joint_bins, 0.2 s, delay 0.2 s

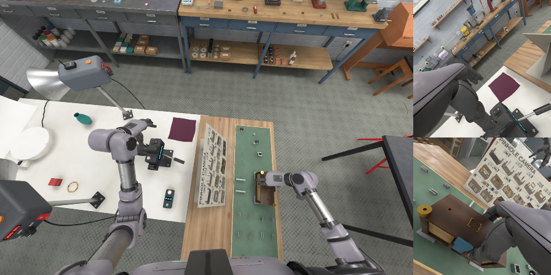R joints -26 39 105 75 -68 -84, 241 -353 90, 0 1 -100, 15 99 0, 61, tips 15 9 124, 24 85 125, 5 85 125, -11 40 60, -27 37 54. L joints 8 10 122 21 -94 -10, 480 271 319, 0 0 -100, -94 34 0, 96, tips 15 12 123, 26 -105 124, 5 -106 125, -16 -106 122, -40 -102 103. Torso joints 732. Base. Head -3 69. Camera 216 -3 939, 36 -2 -93, -5 -100 0

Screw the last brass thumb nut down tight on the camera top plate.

127 124 136 112 124 139 122 128 128 128 128 128 128 128 128 128 128 129 127 128 128 128 128 128 128 128 128 128 255 128 128 128 128 128 128 128 128 128 128 128 128 128 128 128 128 128 128 128 128 128
